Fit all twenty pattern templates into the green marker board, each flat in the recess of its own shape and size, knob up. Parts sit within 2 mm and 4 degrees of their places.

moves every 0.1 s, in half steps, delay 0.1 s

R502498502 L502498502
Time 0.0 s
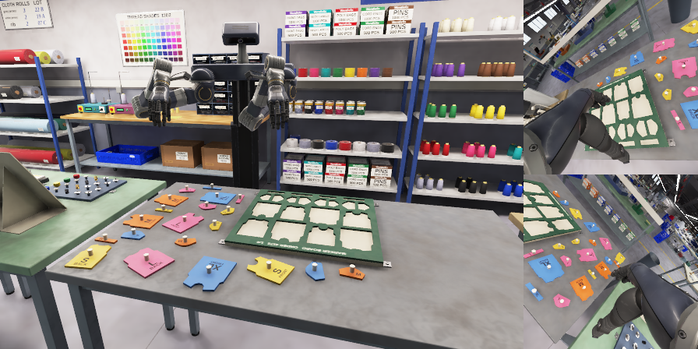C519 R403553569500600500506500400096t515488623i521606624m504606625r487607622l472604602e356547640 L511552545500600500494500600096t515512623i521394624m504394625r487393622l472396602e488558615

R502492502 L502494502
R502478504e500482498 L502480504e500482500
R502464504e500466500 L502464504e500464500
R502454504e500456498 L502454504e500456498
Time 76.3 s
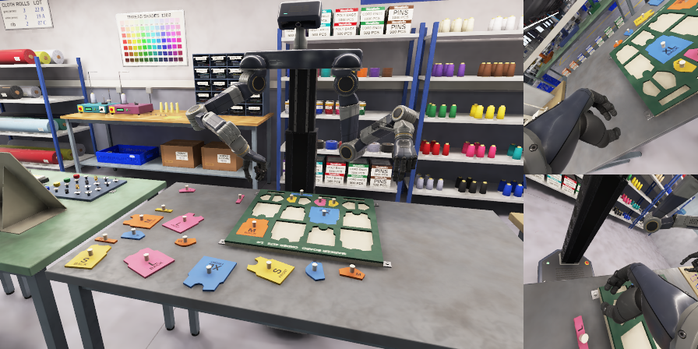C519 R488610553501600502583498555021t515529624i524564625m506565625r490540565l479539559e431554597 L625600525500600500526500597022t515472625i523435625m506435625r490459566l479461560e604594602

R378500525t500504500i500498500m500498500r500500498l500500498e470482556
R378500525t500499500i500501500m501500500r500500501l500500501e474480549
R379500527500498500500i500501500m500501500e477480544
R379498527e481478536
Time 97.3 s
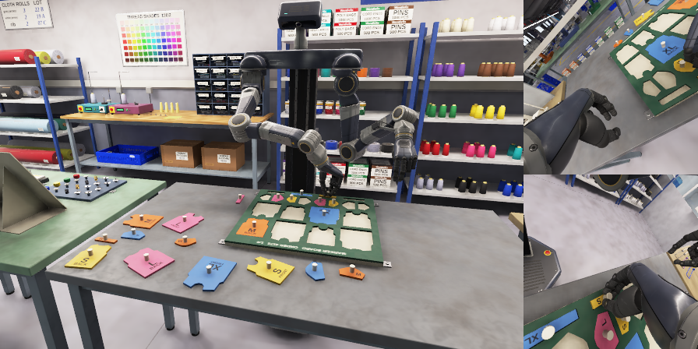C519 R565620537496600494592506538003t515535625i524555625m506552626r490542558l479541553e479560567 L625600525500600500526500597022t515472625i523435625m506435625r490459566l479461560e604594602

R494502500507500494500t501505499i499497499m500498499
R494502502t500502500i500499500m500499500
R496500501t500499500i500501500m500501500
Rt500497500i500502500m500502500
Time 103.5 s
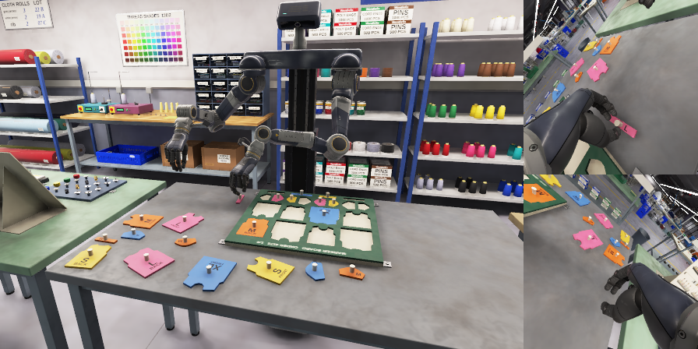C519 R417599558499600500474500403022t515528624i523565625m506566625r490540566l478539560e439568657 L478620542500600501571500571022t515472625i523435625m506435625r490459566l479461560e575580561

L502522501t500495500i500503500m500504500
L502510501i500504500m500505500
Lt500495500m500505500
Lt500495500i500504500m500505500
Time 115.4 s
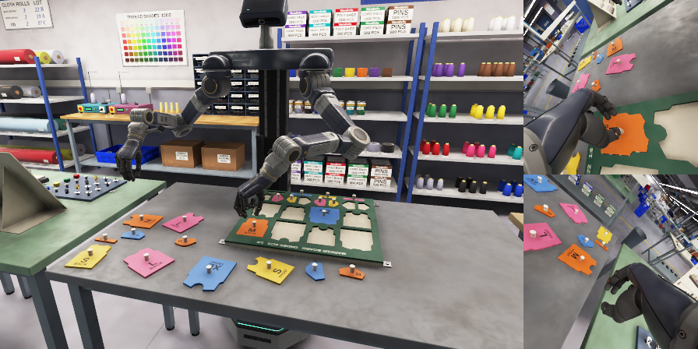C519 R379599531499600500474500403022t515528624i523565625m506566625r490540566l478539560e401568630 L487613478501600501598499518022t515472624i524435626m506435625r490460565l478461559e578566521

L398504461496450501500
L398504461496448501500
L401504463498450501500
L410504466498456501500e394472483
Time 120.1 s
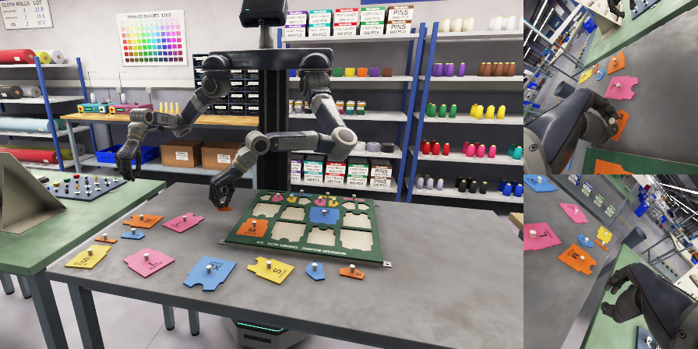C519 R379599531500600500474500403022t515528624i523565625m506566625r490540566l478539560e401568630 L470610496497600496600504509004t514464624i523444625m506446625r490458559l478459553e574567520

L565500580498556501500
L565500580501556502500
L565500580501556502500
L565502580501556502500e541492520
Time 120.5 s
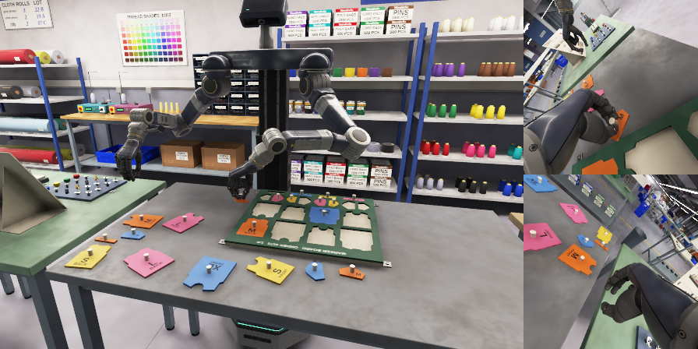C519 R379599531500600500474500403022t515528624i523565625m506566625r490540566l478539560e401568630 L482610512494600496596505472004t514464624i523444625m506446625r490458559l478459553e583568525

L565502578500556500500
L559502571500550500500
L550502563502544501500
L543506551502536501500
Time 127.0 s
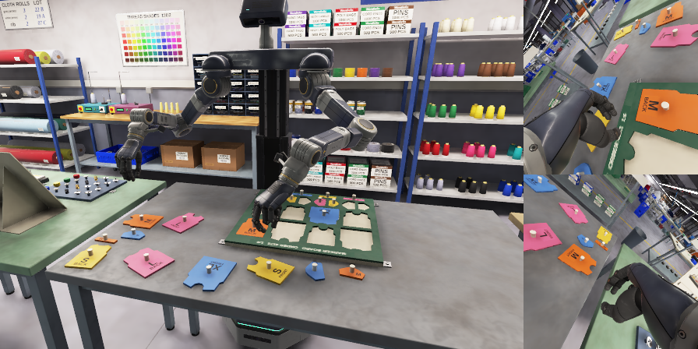C519 R379599531499600500474500403022t515528624i523565625m506566625r490540566l478539560e401568630 L504611450499600501585500553022t515472625i523435625m506434626r490460565l478461560e583557516

L502504415499458498500
L501514434499466498500
L500526454498476499500
L501528475498486499500
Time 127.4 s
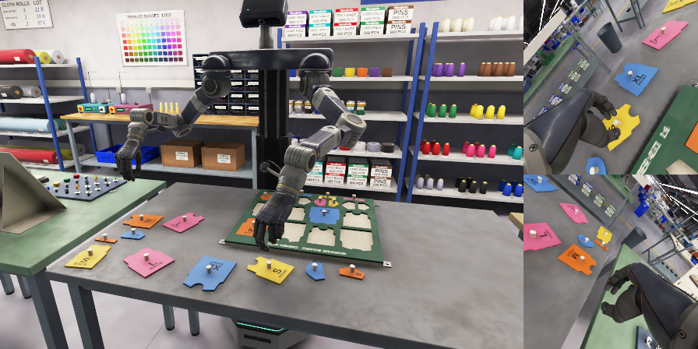C519 R379599531499600500474500403022t515528624i523565625m506566625r490540566l478539560e401568630 L504612431500600501563499578022t515472625i523435625m506434626r491460565l478461560e571552509

L501524489498494499500
L501516498
hold
L501502504
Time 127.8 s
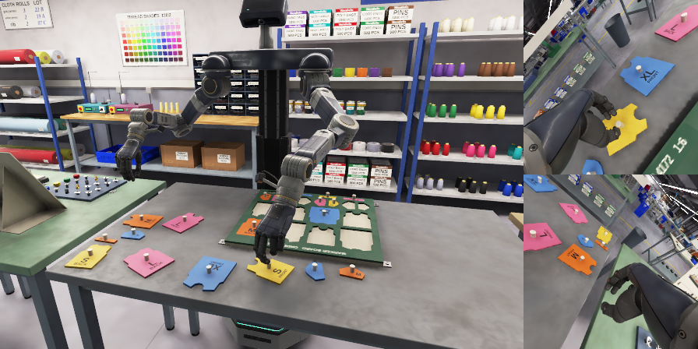C519 R379599531499600500474500403022t515528624i523565625m506566625r490540566l478539560e401568630 L504618426500600500558499582022t515472625i523435625m506434626r491460565l478461560e566553509

hold
hold
hold
L503514503501500502500
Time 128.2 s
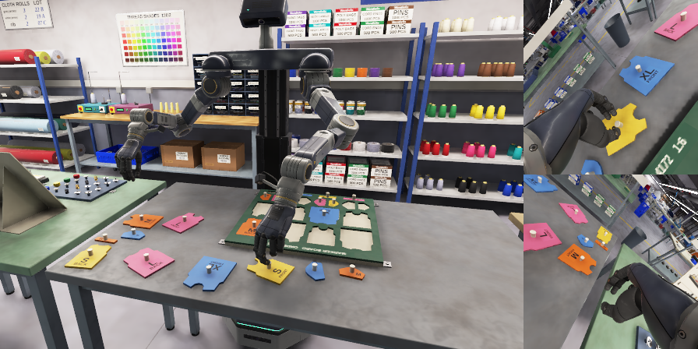C519 R379599531499600500474500403022t515528624i523565625m506566625r490540566l478539560e401568630 L504618427501600500558500582022t515472625i523435625m506434626r491460565l478461560e566553509

L505528503
L503528503
L502520501t500495500i500503500m500505500
L501510502t500494500i500504500m500506500
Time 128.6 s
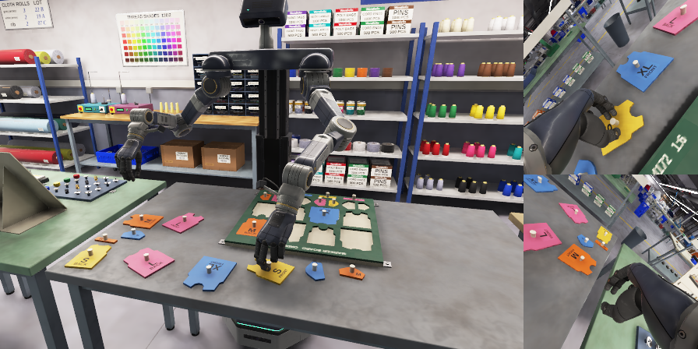C519 R379599531499600500474500403022t515528624i523565625m506566625r490540566l478539560e401568630 L504623427500600501558500582022t515472625i523435625m506434626r491460565l478461560e564556510

Lt500494500i500504500m500506500
Lt500494500i500504500m500506500
Lt500494499i500505500m500506499
Lt500494499i500505500m500501499
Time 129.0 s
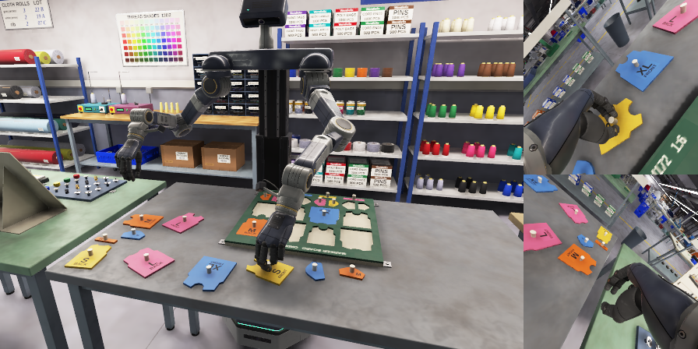C519 R379599531499600500474500403022t515528624i523565625m506566625r490540566l478539560e401568630 L504624427500600500558500582008t515464625i523441625m506443626r491460566l478461560e564556510

Lt500495500i500505500
Lt501497499i500501499m500503499
Lt501494498i499502499m500506499r500500498l501499498
Lm500505499r500500497
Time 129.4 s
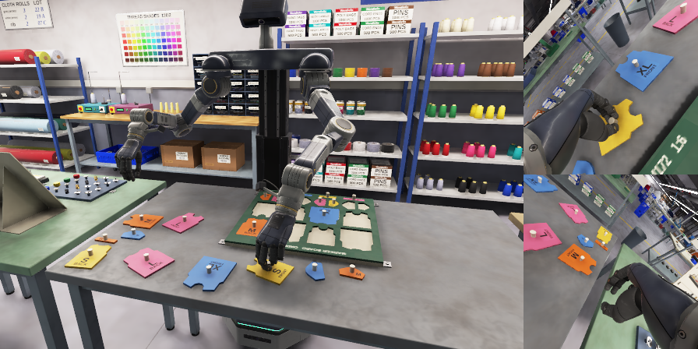C519 R379599531499600500474500403022t515528624i523565625m506566625r490540566l478539560e401568630 L504624427500600500558500582005t515463625i524442626m507443625r490460565l478461560e564556510

L503498503i499504499l501500497
L505480505t501494498r500500497l500500498e512488497
L508458506498504501500t501493498r500500497l500500498e524482496
L516440514498514501500t500493498l500500498e539484500
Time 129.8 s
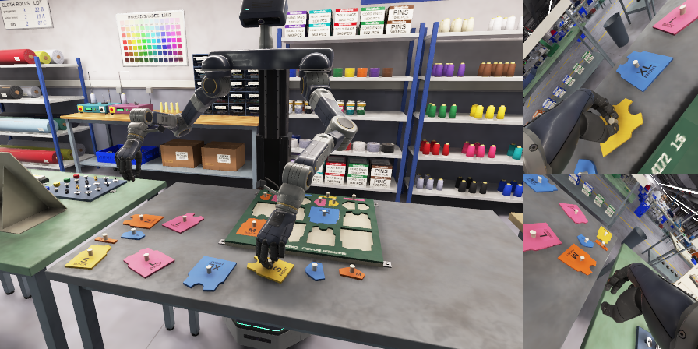C519 R379599531499600500474500403022t515528624i523565625m506566625r490540566l478539560e401568630 L504621427500600500558500581004t515463624i523442626m507444625r491460562l479461556e565555509

L530436527501524502500r499499498l500500498e552488507
L548454541502538501500
L560480552502550501500
L565496557502556501500m499504499r500499499l500499499
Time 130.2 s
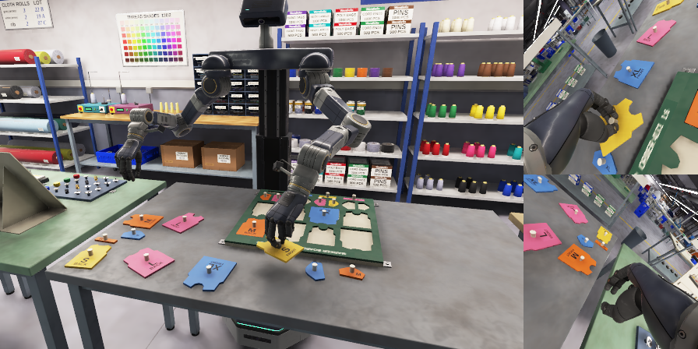C519 R379599531499600500474500403022t515528624i523565625m506566625r490540566l478539560e401568630 L512611434500600500575500566004t515462624i523442626m507444625r490459560l479460554e577553512

L565498557502556501500
L564498559502556501500
L564498559502556499500
L565498557502556499500e525494510
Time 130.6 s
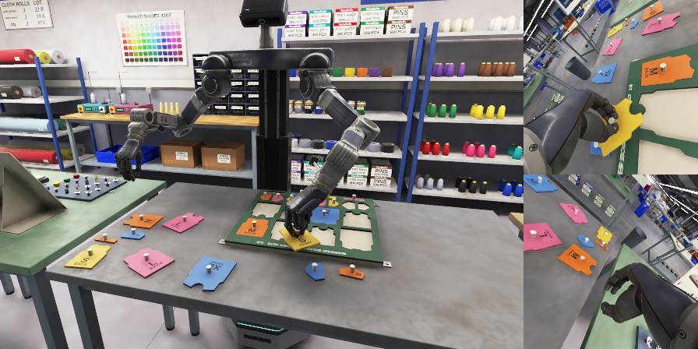C519 R379599531499600500474500403022t515528624i523565625m506566625r490540566l478539560e401568630 L526611446500600501596500529004t515462624i523442626m506445626r490458559l478459553e586557518

L563500558502556501500e522490506
L560500552502552501500
L551500544504544499500
L541504537504536499500
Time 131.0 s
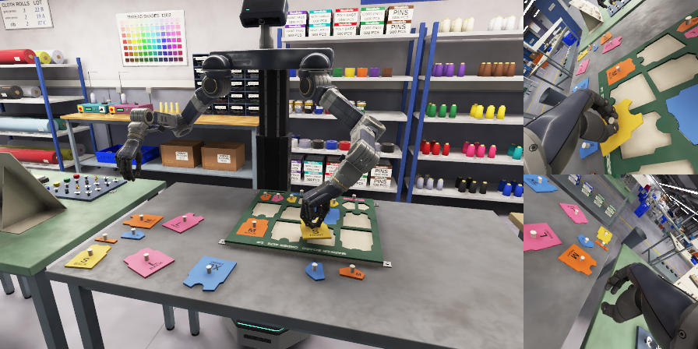C519 R379599531499600500474500403022t515528624i523565625m506566625r490540566l478539560e401568630 L540611458500600502599500489004t515462624i523442626m506445626r490458559l478459553e592556521

L531510531502530499500
L522516521502520499500
L514516513502510499500
L504510507
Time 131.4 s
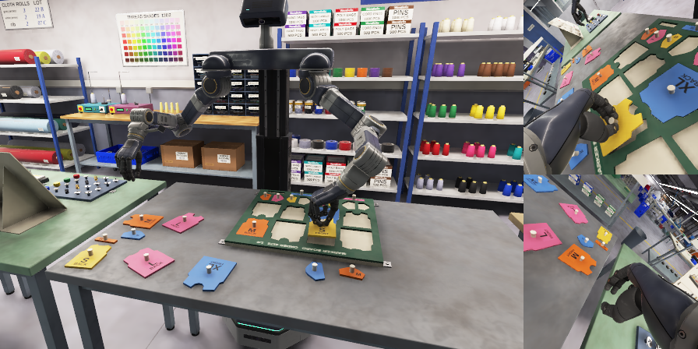C519 R379599531499600500474500403022t515528624i523565625m506566625r490540566l478539560e401568630 L546613463501600503596500471004t515462624i523442626m506445626r490458559l478459553e593556522

L501506504
hold
hold
hold
L502508499494504500500
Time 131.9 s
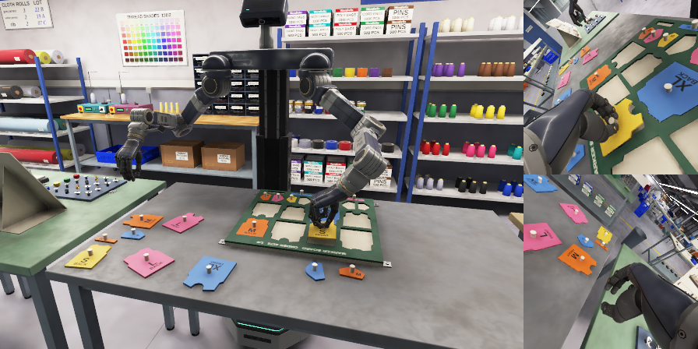C519 R379599531499600500474500403022t515528624i523565625m506566625r490540566l478539560e401568630 L546615464501600504595500470004t515462624i523442626m506445626r490458559l478459553e593556522

L502520499489508499500
L501520502494506500500
L501514504t499494498m500503498r500499499
L501508502
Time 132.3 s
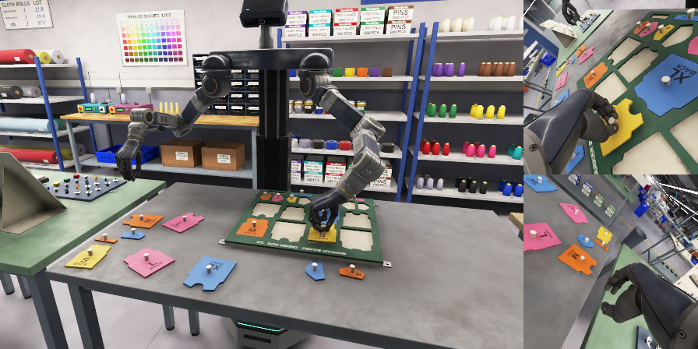C519 R379599531499600500474500403022t515528624i523565625m506566625r490540566l478539560e401568630 L546618463502600499594498466004t515462624i523442626m506445626r490458559l478459553e593558523

L498504501
L494502500
L493500498
L498502499497500503500
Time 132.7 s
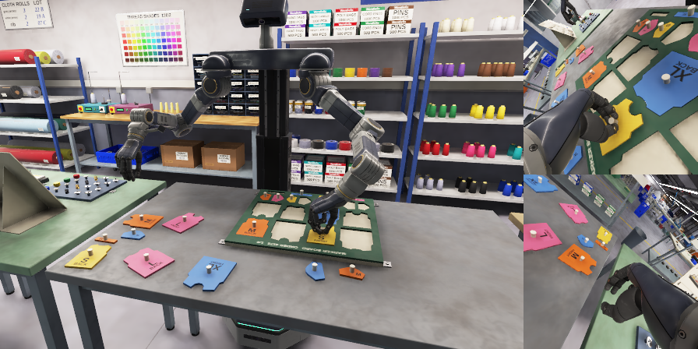C519 R379599531499600500474500403022t515528624i523565625m506566625r490540566l478539560e401568630 L546620463502600499594498466004t514462624i523442626m506445625r490458558l478459553e592558523

L502504501496500507500
L505504503498500507500
L505504503497500505500t500496499m500502499
Lt500499500i500501500m500501500
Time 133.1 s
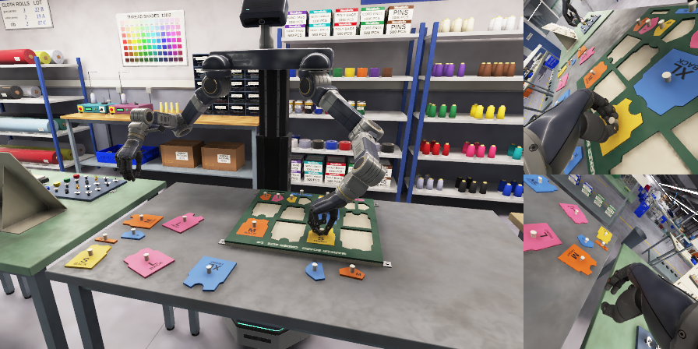C519 R379599531499600500474499403022t515528624i523565625m506566625r490540566l478539560e401568630 L546621463498600497594501466003t515462624i524442626m506446625r490458558l478459553e592559524

L503500503501500502500t500501500i500499500m500499500
Lt500502500i500498500m500498500
L501500502t500504500i500496500m500496500
Lt500505500i500495500m500495500
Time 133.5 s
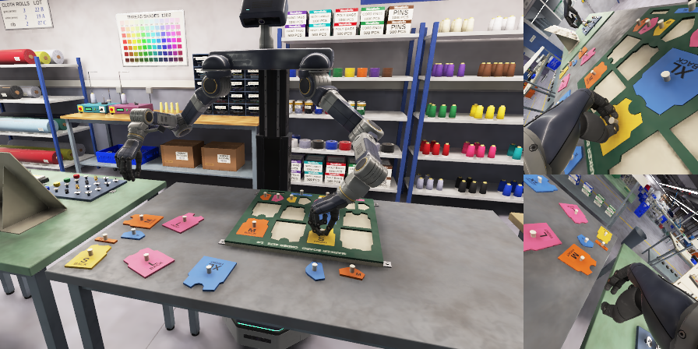C519 R379599531499600500474500403022t515528624i523565625m506566625r490540566l478539560e401568630 L546621463497600497594502466005t515463624i524441626m506445625r490458558l478459553e592560524

Lt500509500i500493500m500491500r500502503l500501502
Lt500509500i500496500r500502504l500501504
Lt500508500r500501503
Lt500506500r500500502l501500504
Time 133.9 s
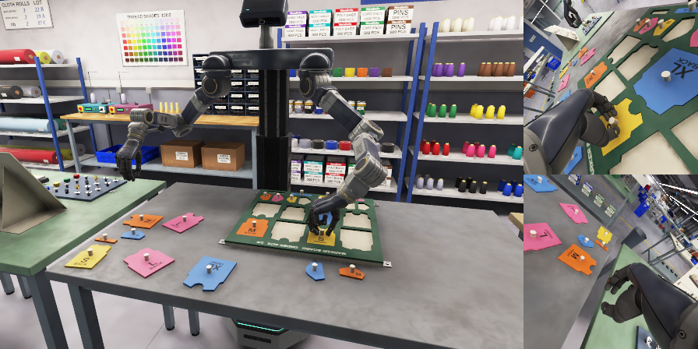C519 R379599531499600500474500403022t515528624i523565625m506566625r490540566l478539560e401568630 L546621463497600497594502466020t515470624i524434626m506436625r490459561l478460555e592560524

Lr500500502l501501502
Ll501500502
Lt501497500i500502499m500501500r500500503
Lt501492499i500504499m500502499r499500500l500499498
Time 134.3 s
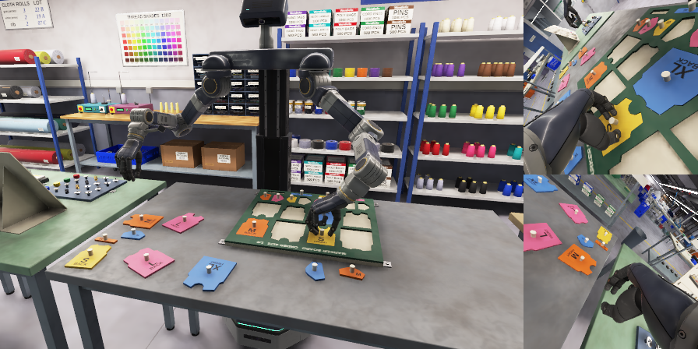C519 R379599531499600500474500403022t515528624i523565625m506566625r490540566l478539560e401568630 L546621463497600497594502466026t515475624i524434626m506435625r490459563l479461559e592560524

Lr500500497
L501496502r500500498e503492497
L501478502t499500500i500499500m500499500l501500500
L503460497500496500500t499505501i500495501m501497501r500500502l500500501
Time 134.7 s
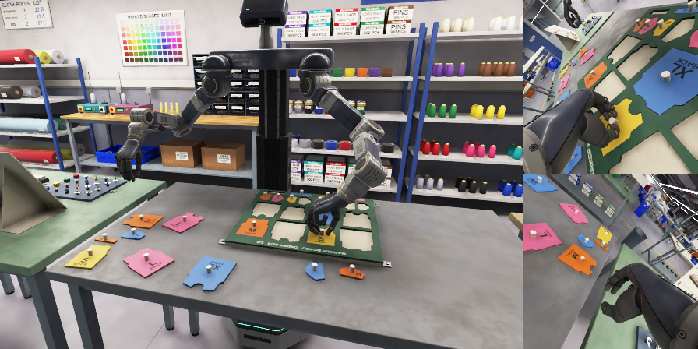C519 R379599531499600500474500403022t515528624i523565625m506566625r490540566l478539560e401568630 L546620463497600497594502466016t516468623i524438625m506436624r490460562l479460557e592559524

L506452484500482500500t499507501i500494500m501495501l500500502
L510456466500468500500t500506501i500495500r500500502
L514472453500456500500i500497500r500500502
L518488443502448499500t500498500i500502500m500503500r500500502l501501501
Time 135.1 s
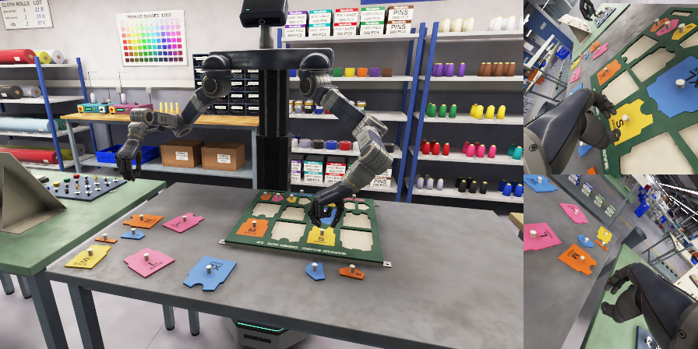C519 R379599531499600500474500403022t515528624i523565625m506566625r490540566l478539560e401568630 L547611457498600497599502483028t515474624i524432625m507432625r490460564l478460559e595557524

L517496440502444499500t500495499i500501500m500502499r500500501l501501500e500490494
L517498440499444498500t500497500i500502500m500503500l500501501
L517498441499444498500t500498500m500501500l500500499
L517498441500444500500t501496499i500502500m499502500r500500497l500500498
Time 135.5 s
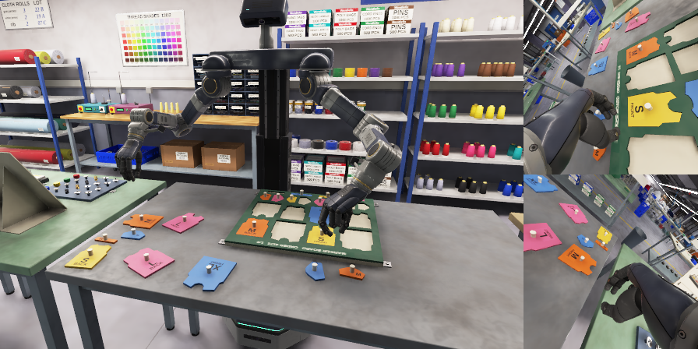C519 R379599531499600500474500403022t515528624i523565625m506566625r490540566l478539560e401568630 L551610444500600498597501526023t515471624i524433625m507434625r490460566l479461560e595555523

L517498440500444500500t501500500i499500500m499500500r500500501l501500500
L517500440500446500500t500496499i500502499m500502499r500500499l500500499
L515502446500450500500t500501500i500501500m501500500r500500502l500500501e489486482
L513506455500456500500t500496500i500502500m500502500r500500498l500499499
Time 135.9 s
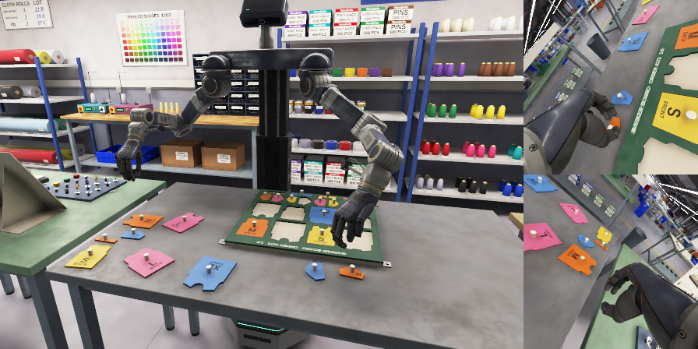C519 R379599531499600500474500403022t515528624i523565625m506566625r490540566l478539560e401568630 L555610430500600499578501563018t515469623i523435625m506436624r490460565l479461558e593554520

L513516463500464500500r500500497l501499498
L509524473500474500500t500503501i500499501m500499501r500500501l500500501
L506526484499484498500
L502522493499492498500r500500502l500500502
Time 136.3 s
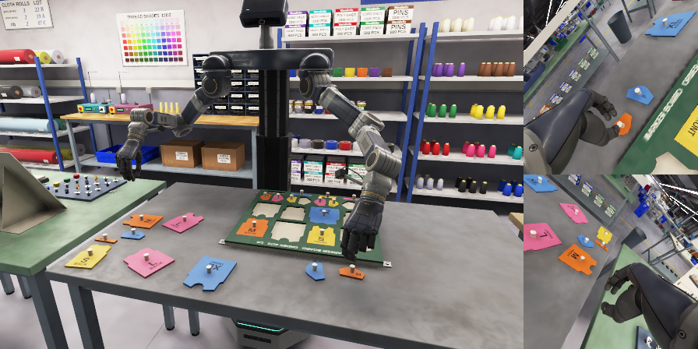C519 R379599531499600500474500403022t515528624i523565625m506566625r490540566l478539560e401568630 L557615422500600500560500580018t515468624i523435625m506436625r490460564l479461558e589553517

L502514499r500500501l500500501
L501506502
hold
hold
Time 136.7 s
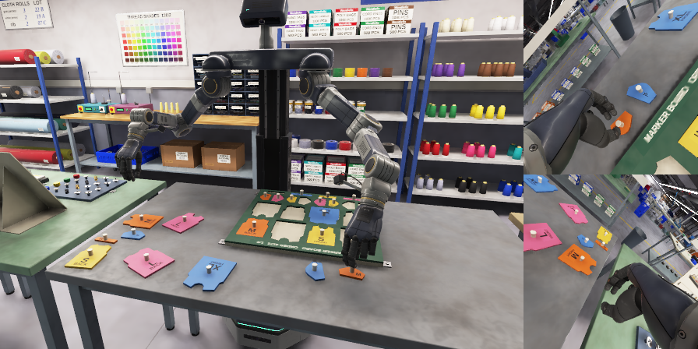C519 R379599531499600500474500403022t515528624i523565625m506566625r490540566l478539560e401568630 L557617421501600500558500582022t515471624i524434626m507435626r490460566l478461560e587553517

hold
hold
hold
L499498502
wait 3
L501514504499498502500
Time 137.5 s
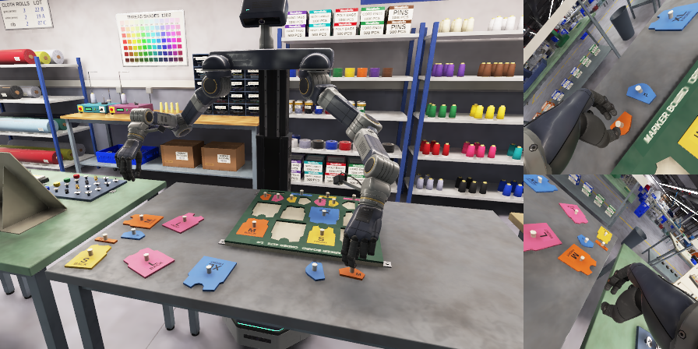C519 R379599531499600500474500403022t515528624i523565625m506566625r490540566l478539560e401568630 L557617421501600500558500582022t515471624i524434626m507435626r490460566l478461560e587553516

L502530506
L501530504
L501520502t500496500i500506500m500505500
L501510502t500495500i500507500
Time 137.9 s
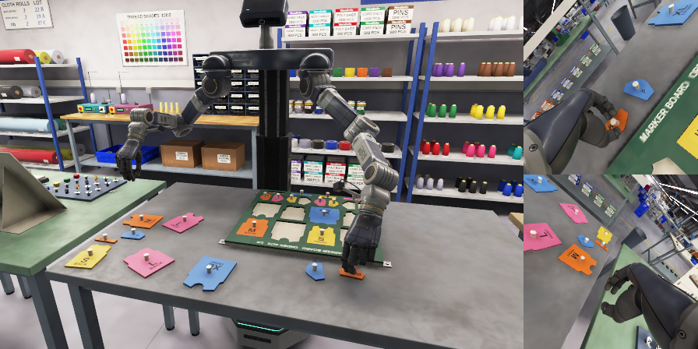C519 R379599531499600500474500403022t515528624i523565625m506566625r490540566l478539560e401568630 L557623422500600500557501582022t515471624i524435626m507435626r490460566l478461560e585556517

L501502502i500507499m500506499
Lt500496500i500507499m500506499
Lt500496500i500506500m500505500
Lt500496500m500504500
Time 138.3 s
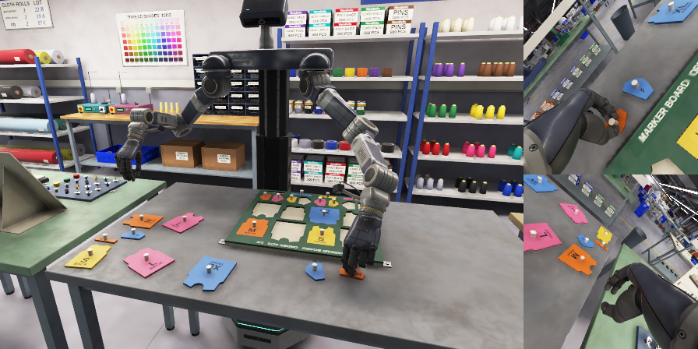C519 R379599531499600500474500403022t515528624i523565625m506566625r490540566l478539560e401568630 L557624422500600500557501582008t515466624i524443625m507443625r490460566l478461560e584556517

Lt499500500i500500499
Lt500496499i499502499r500500499l501500499
L501496504t500493497i499503498m499502498r500500497l501500497
L502478506t501494498m500501499
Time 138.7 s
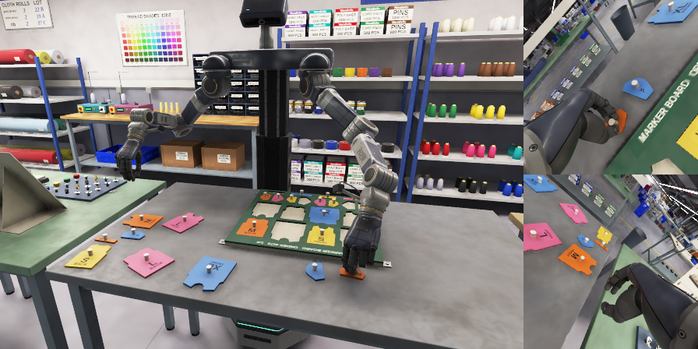C519 R379599531499600500474500403022t515528624i523565625m506566625r490540566l478539560e401568630 L557624422500600500557501582006t515465625i524445625m507444625r490460566l479461559e584556517

L505458509500502500500i500503499m500502499r500500497l500500497
L510442522500510500500r500500497e539482512
L516438545500520500500m500503499r500499498l500499498
L528456573500532500500t500495499r500499498
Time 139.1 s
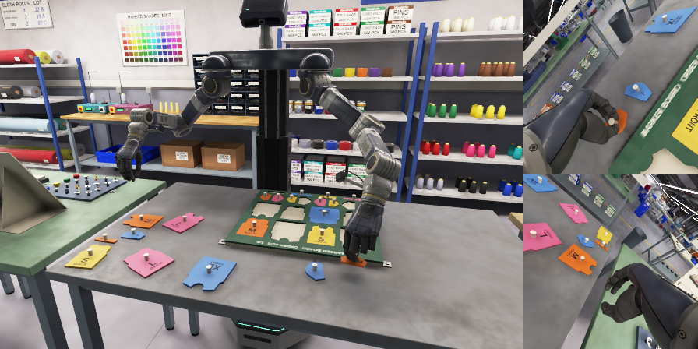C519 R379599531499600500474500403022t515528624i523565625m506566625r490540566l478539560e401568630 L559614425500600499562501579005t515464624i524445625m507444625r490460562l479461556e590554519

L539482597502542499500t500494499i499503499l500499499
L541496607501548498500i499504499m499503499r499499498l500499499e550516563
L541498607501550498500t501493498l500500498e543512561
L541500607502550499500e535512561
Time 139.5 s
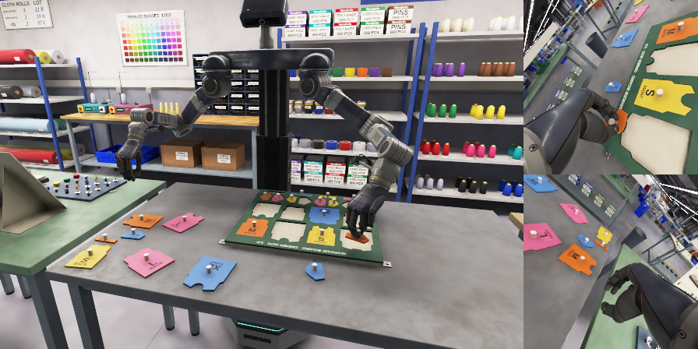C519 R379599531499600500474500403022t515528624i523565625m506566625r490540566l478539560e401568630 L567610446502600499583499555004t515464625i524446625m506444625r490459560l478459554e603557532

L540500609502548499500r500499499l500500499e531512560
L540500609502548499500e528508559
L542502609502550499500e526504557
L542502609502550499500e521502556
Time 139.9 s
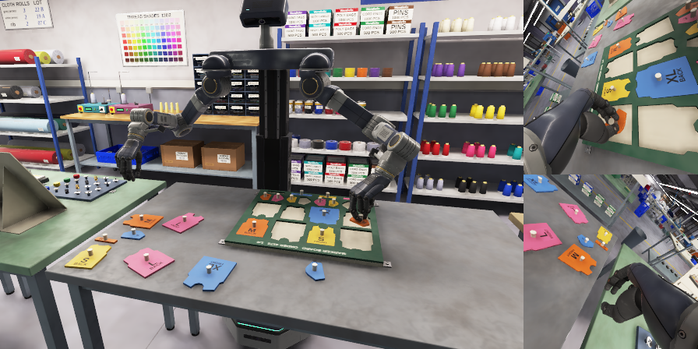C519 R379599531499600500474500403022t515528624i523565625m506566625r490540566l478539560e401568630 L576610470502600498598498521004t515464624i524446625m506444625r490458559l478459553e611560546

L541500607500550500500e520500557
L541500607500550500500e520498557
L541500607501548498500e518496557
L537500598501544498500e512494553
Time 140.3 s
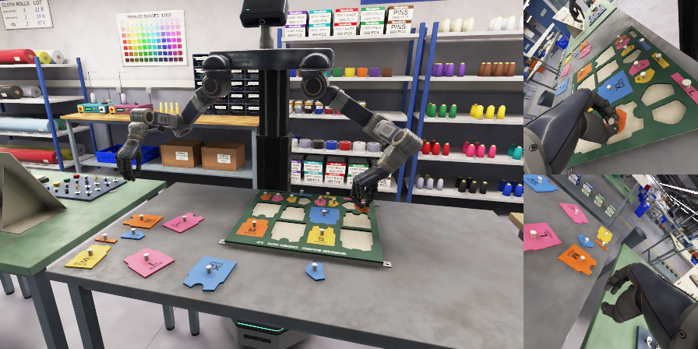C519 R379599531499600500474500403022t515528624i523565625m506566625r490540566l478539560e401568630 L586611496503600496598497480004t515464624i524446625m506444625r490458559l478459553e617560564

L533502584500538500500e511492547
L527506569500532500500
L521510554502524499500
L513514534502516499500
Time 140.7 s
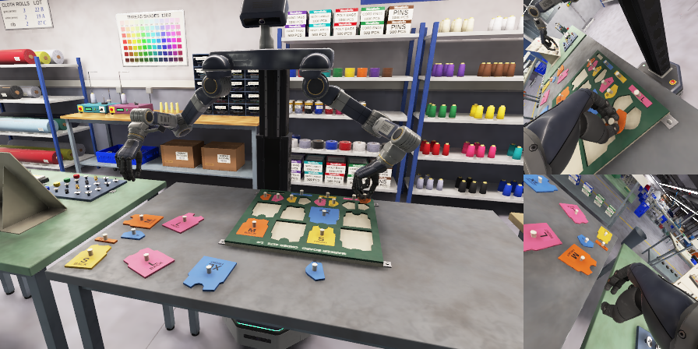C519 R379599531499600500474500403022t515528624i523565625m506566625r490540566l478539560e401568630 L592611510502600495591496458004t515464624i524446625m506444625r490458559l478459553e618559572

L507516519500508500500
L503512510500504500500t500495498m500504498r500500499
L501506504
hold
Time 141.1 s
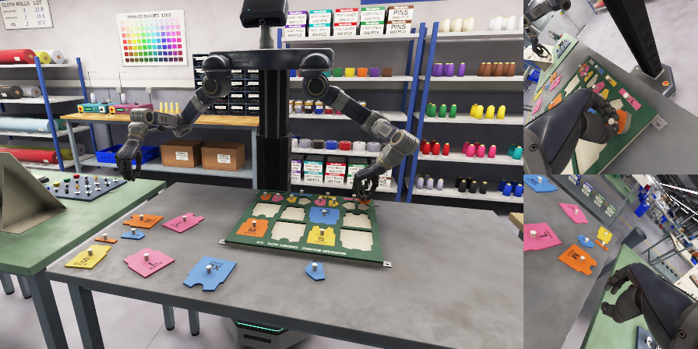C519 R379599531499600500474500403022t515528624i523565625m506566625r490540566l478539560e401568630 L593614514502600495588496453004t515464624i524446625m506444625r490458558l478459553e618560575

hold
hold
L500512500504508501500e508484483
L502522499507516502500e514474469
L504522501504510501500e508484477
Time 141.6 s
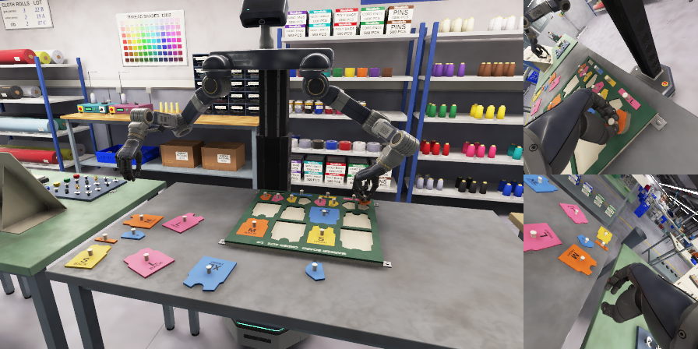C519 R379599531499600500474499403022t515528624i523565625m506566625r490540566l478539560e401568630 L593616514502600497587497450004t515464624i524446625m506445625r490458558l478459553e618558573

L502516501
L499508504
L497502505500500500500
L498502507
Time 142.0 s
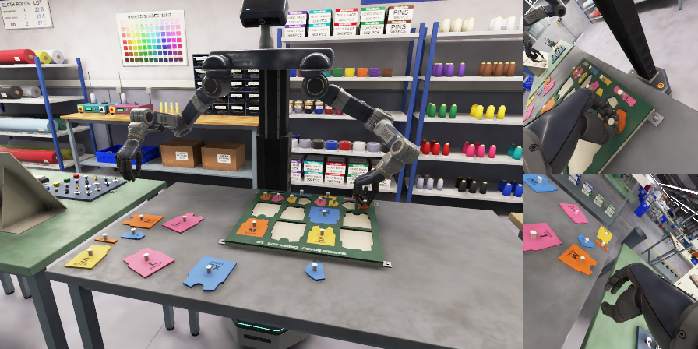C519 R379599531499600500474500403022t515528624i523565625m506566625r490540566l478539560e401568630 L594620514501600499585498447004t515464624i524446625m506445625r490458558l478459553e619557571

L496502509
L499504504503500503500
L502504499508500508500
L501504498508500508500
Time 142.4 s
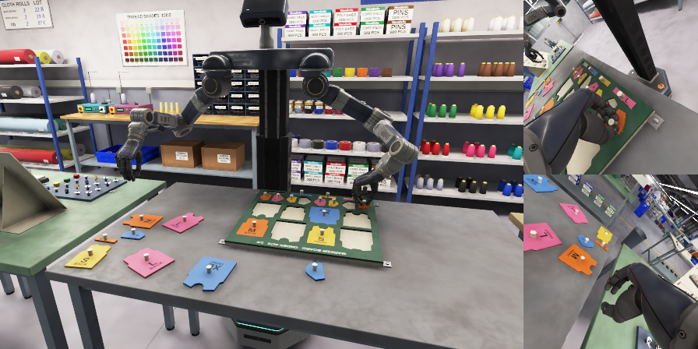C519 R379599531499600500474500403022t515528624i523565625m506566625r490540566l478539560e401568630 L593620515500600500585500447004t515465624i524447625m506445625r490458558l478459553e619557571

L503504497505500505500t500495499i499502499m500502499
Lt500498500i500501500m500501500
Lt500501500i500499500m500499500
Lt500503500i500498500m500498500
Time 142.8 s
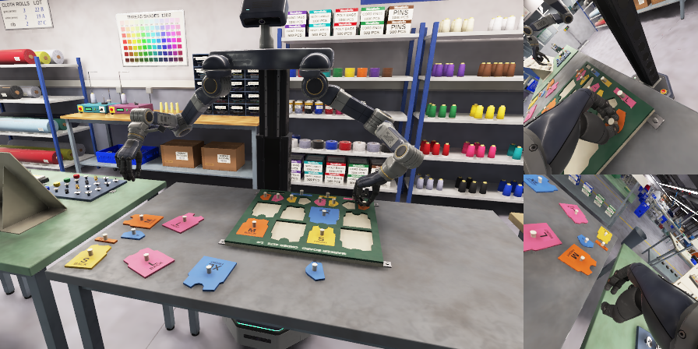C519 R379599531499600500474500403022t515528624i523565625m506566625r490540566l478539560e401568630 L594621514496600505584506447004t515464624i524446625m506445625r490458558l478459553e618557568

Lt500505500i500497500m500497500
Lt500506500i500496500m500496500
Lt500509501i500490500m500492500r500500502l500500502
Lt500510501i500492500r500500504
